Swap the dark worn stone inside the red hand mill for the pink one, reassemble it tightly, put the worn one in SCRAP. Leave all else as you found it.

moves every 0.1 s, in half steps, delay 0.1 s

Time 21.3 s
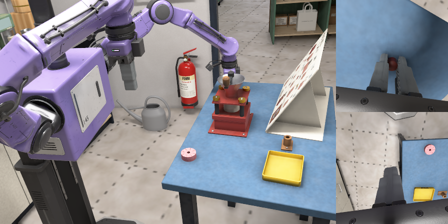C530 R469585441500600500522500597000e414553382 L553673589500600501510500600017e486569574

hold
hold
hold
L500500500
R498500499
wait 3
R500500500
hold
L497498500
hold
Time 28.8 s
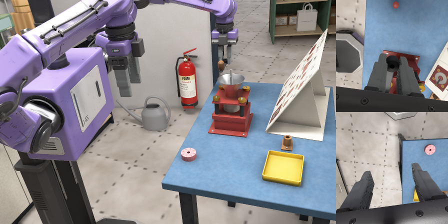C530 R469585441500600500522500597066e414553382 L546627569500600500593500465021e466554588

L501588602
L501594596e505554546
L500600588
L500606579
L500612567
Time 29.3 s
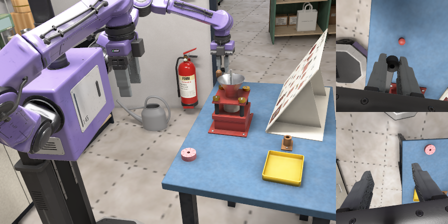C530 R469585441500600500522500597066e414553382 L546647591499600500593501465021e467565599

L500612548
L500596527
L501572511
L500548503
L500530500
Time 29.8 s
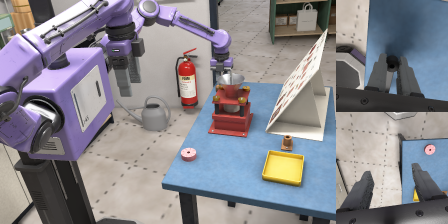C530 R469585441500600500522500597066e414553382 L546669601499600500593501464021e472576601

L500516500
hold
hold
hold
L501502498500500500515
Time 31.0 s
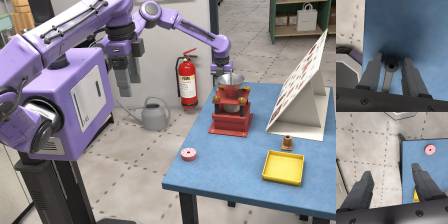C530 R469585441500600500522500597066e414553382 L547673601500600500594500465036e473578601

L498422499502506501500
L497404497503516505500e479468500
L494388489505528510500e482464493
L494382479505536512500e488462484
L492380464508542515500e493456475
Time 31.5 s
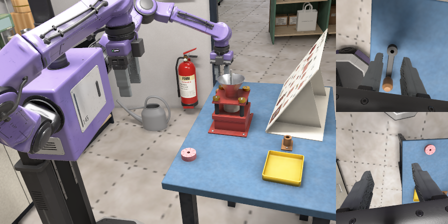C530 R469585441500600500522500597066e414553382 L546657601498600501591503458032e469572601

L491382450509544514500e496452468
L490390435511546512500
L488398426511546512500
L487408414511546512500
L488416407512544513500
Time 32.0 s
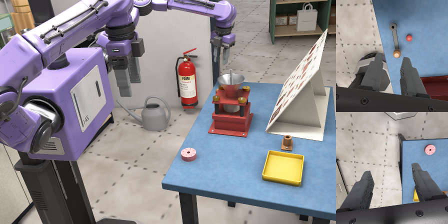C530 R469585441500600500522500597066e414553382 L544633590491599510571514431032e468561595

L488424402512544511500
L489432394513544509500
L487442390515544507500
L487450388515544507500
L488458383513544506500
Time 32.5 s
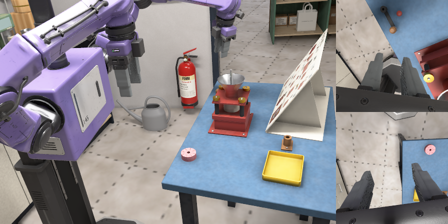C530 R469585441500600500522500597066e414553382 L542616568489597524543526414032e469552581

L489464382513544506500e510482434
L490470380514544505500
L490478380514544502500
L493486377514544502500
L493496374514544499500
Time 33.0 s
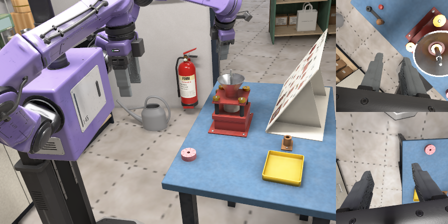C530 R469585441500600500522500597066e414553382 L539608543495593537512537408032e471548566

L494510376514544499500
L496524383514544499500
L502546406514542499500
L510564437513538498500
L516580479508528497500
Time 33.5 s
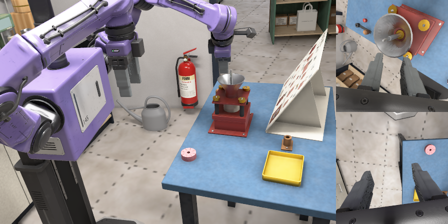C530 R469585440500600500522500597066e414553382 L538611517510588547482548414032e474549549

L518586516505520497500e528528519
L518578534501512498500
L514562536
L507536522
hold
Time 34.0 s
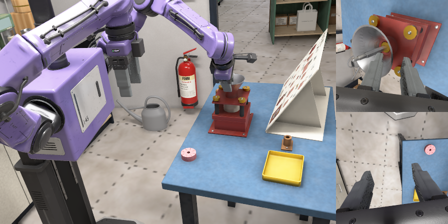C530 R469585441500600500522500597066e414553382 L542628518518585549470552420032e479554550

hold
L500500500
hold
hold
hold
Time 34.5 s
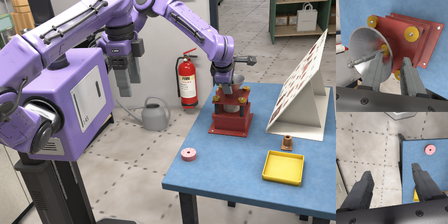C530 R469585441500600500522500597066e414553382 L542630519518586548470552420032e480555551

L500500500500500500468
hold
hold
hold
hold
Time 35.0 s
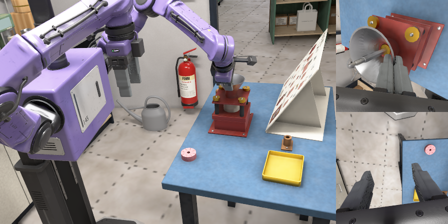C530 R469585441500600500522500597066e414553382 L542630519518585549470552420005e480555551

hold
L498488499
L500472500
L500448500
L498432499
L498418499
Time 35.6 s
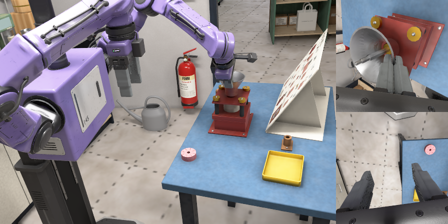C530 R469585441500600500522500597066e414553382 L542626519518586548470552420005e478553552

L498410499500500497500
L500404500
L500404500
L500408497500504500500
L499420489500508500500
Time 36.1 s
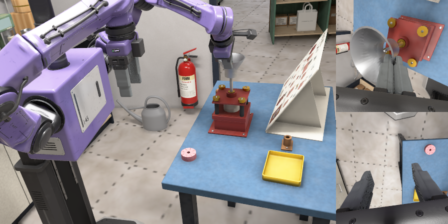C530 R469585441500600500522500597066e414553382 L542607519519586548470551420005e473548551

L497452470500514500500e495496490
L494490449500520500500
L492534427500526500500
L491566416500532500500
L491588410500536500500
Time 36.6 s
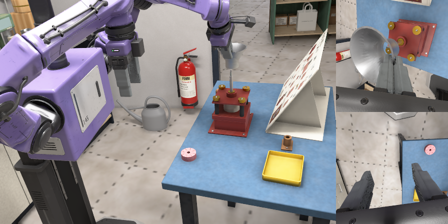C530 R469585441500600500522500597066e414553382 L541599511524586545461551423005e472547548

L491598413500538500500
L490606417500538500500
L492608421498538499500
L491612426498538499500e535544475
L492614430498538499500
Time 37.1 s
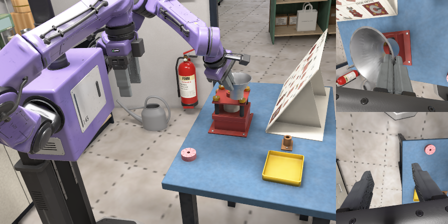C530 R469585441500600500522500597066e414553382 L539620493535586538442552437005e477553542

L491618434500538500500
L494618439500538500500
L495618448500536500500
L496614459498534499500e532556485
L497596476498526499500e526548491
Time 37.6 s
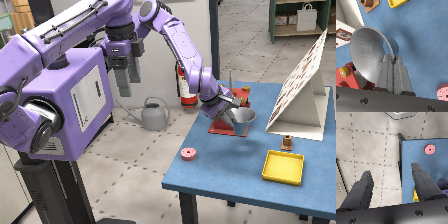C530 R469585441500600500522500597066e414553382 L538645478544586527427552456005e484564535

L498574490
L501548498
L500532500
hold
hold
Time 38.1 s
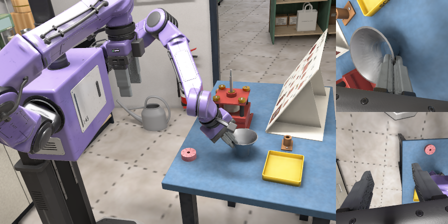C530 R469585441500600500522500597066e414553382 L538660475547586521422552464005e488572533

L499502502
hold
hold
L500502500500500503527
hold
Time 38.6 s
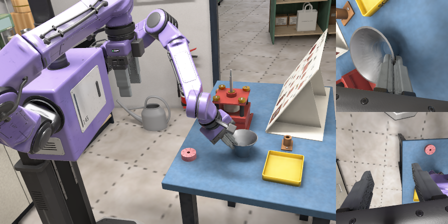C530 R469585441500600500522500597066e414553382 L538661475548585521423552464005e488572533

L500502500
hold
hold
hold
L490482496498500499504
L480462493
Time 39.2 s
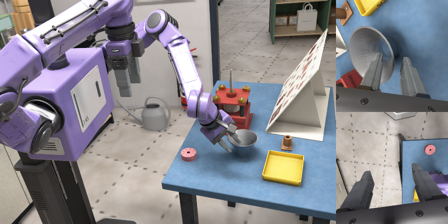C530 R469585441500600500522500597066e414553382 L538661475547586521422551464032e488573533

L470442489499500502500
L463430494498500506500
L466424518495500514500
L474422549492500522500e495462588
L483426581489500528500
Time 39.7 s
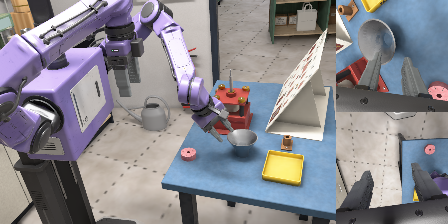C530 R469585440500600500522500597066e414553382 L531648475543588519420547463036e485565536

L490432600487500531500
L496440614487500531500
L499448616487500534500
L502456619488500532500
L504466620488500532500e481528619
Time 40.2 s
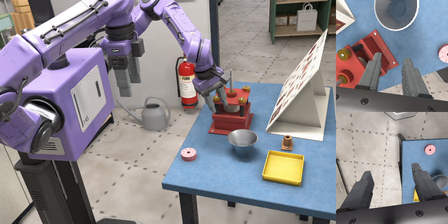C530 R469585441500600500522500598066e414553382 L529634497523597509412524460036e483560564

L505480619488500532500
L506498609488500529500
L504526581492500522500
L503548548495500514500
L501560520499500510500
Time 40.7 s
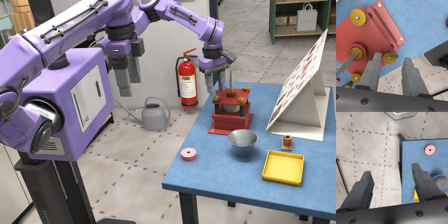C530 R469585441500600500522500597066e414553382 L530633519503600500409503459036e479567586

L500556506
L502538501
hold
hold
hold
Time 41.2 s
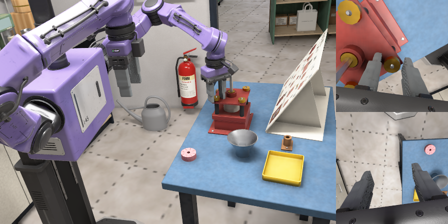C530 R469585441500600500522500597066e414553382 L531642521500600500409500459036e481571587

hold
L500500500500454500464
L500500500500408500500
L500500500500372500500e489464482
L500500500500364500500
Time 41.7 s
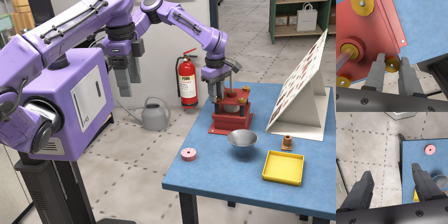C530 R469585441500600500522500597066e414553382 L531642521500600500426500432026e481569586

L498500499500362500500
L498500499500362500500
L498500499500364500500
L498500499500364500500e482456463
L498500499500364500500
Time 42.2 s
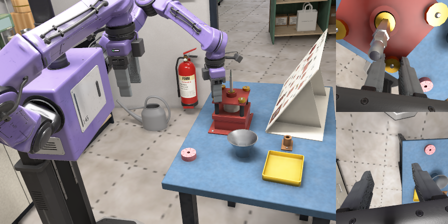C530 R469585441500600500522500598066e414553382 L531642521500600500520500402026e477560580

L498500499500362500500
L498500499500362500500
L498500499500362500500
L500500497502364501500e479464442
L500500497502364501500
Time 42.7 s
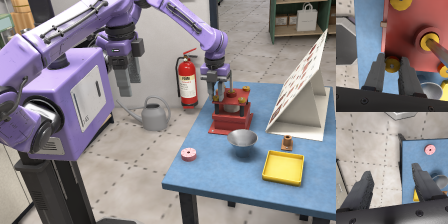C530 R469585441500600500522500597066e414553382 L531642521500600500595500468026e472550570

L500500497502364501500
L500500497500362500500
L500500497500362500500
L500500497500362500500
L500500497500364500500
